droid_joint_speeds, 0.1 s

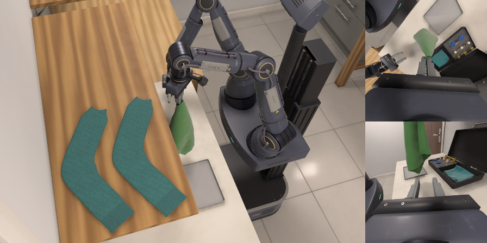R joints 30 25 7 124 69 64 -152, 408 -122 146, 30 94 -19, 95 -31 0, 33. L joints -67 45 -79 53 26 111 136, 446 55 382, 0 0 -100, 74 67 0, 2. Torso joints 463. Base. Camera 724 866 1466, -20 -54 -82, -95 30 3

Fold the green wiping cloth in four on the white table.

[-0.05, -0.08, 0.05, 0.19, 0.25, -0.19, -0.12, 0.70, -0.01, 0.02, -0.08, 0.06, 0.05, -0.03, 0.31, 1.00, 0.000, 0.000, 0.000, 0.00]
